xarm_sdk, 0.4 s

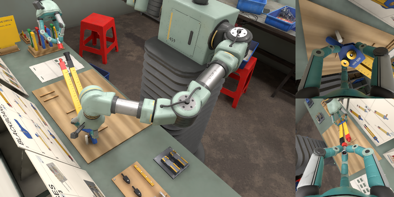R 530 -273 1111, 9 65 -75, 38 -72 -58, 8, tips 0 -13 144, 11 6 143, -10 6 143. L 573 2 869, -9 -35 -93, 76 -62 16, 50, tips 0 39 146, 17 -11 145, -34 -21 146. Base. Camera 856 556 1586, -54 -51 -67, -74 66 10
right.set_servo_cartesian([530.0, -272.7, 1111.5, -142.7, -18.5, 14.4])
right.set_gripper_position(51)
right.move_thumb(0.0, -13.5, 144.1)
right.move_index(10.6, 6.0, 143.2)
right.move_middle(-9.5, 5.6, 143.3)
left.set_servo_cartesian([572.6, 1.7, 869.0, 170.1, 18.8, 47.6])
left.set_gripper_position(300)
left.move_thumb(0.0, 38.5, 146.3)
left.move_index(17.3, -11.0, 144.9)
left.move_middle(-34.1, -21.1, 146.2)
base.move(0.0, 0.0, 0.0)

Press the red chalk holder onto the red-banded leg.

right.set_servo_cartesian([542.5, -277.8, 1084.0, -134.1, -22.0, 11.3])
right.set_gripper_position(0)
right.move_thumb(0.0, 1.1, 135.6)
right.move_index(-8.5, -4.5, 129.7)
right.move_middle(9.3, -5.0, 130.0)
left.set_servo_cartesian([572.6, 1.9, 869.9, 169.9, 19.2, 47.5])
left.set_gripper_position(209)
left.move_thumb(0.0, 25.2, 143.0)
left.move_index(14.0, -9.1, 143.8)
left.move_middle(-19.4, -5.8, 140.2)
base.move(-0.1, 0.0, 0.0)
